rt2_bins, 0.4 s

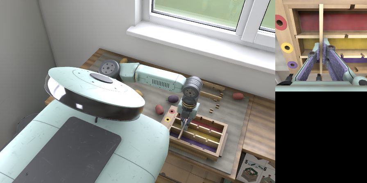R 550 -158 54, 0 0 -100, 0 -100 0, 6. Base. Camera -219 -288 1014, 64 31 -70, 44 -90 0

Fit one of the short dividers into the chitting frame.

0 128 128 123 128 128 128 255 128 128 128
